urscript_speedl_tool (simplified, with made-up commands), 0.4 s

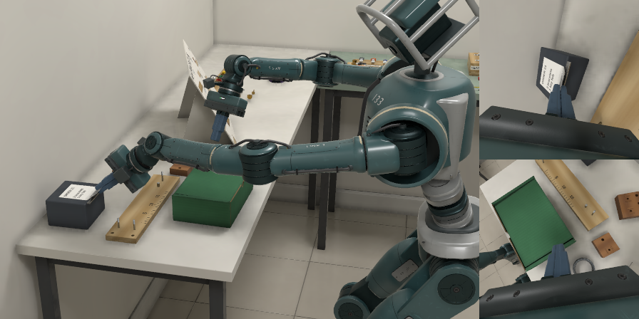R -68 792 1897, -29 86 -41, -81 0 58, 0. L -354 842 1682, -76 62 17, 61 78 -14, 0. Base. Camera 1739, 0 41 91, 100 0 0

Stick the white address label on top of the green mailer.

right: speedl(in_tool([0.000, 0.000, 0.000, 0.00, 0.00, 0.00]), a=5)
right: rq_move(255)
left: speedl(in_tool([0.000, -0.094, -0.052, 0.00, 0.00, 0.00]), a=5)
left: rq_move(255)
set_base([0.000, 0.000, 0.000])
